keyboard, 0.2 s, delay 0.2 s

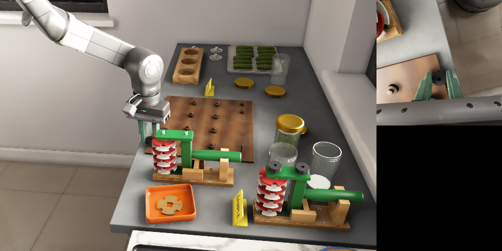R -114 573 797, -1 100 0, -95 -1 31, 25. Base. Camera 596, 0 55 83, 100 1 0

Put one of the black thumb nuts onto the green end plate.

> d1 r47 s2 q18 x6
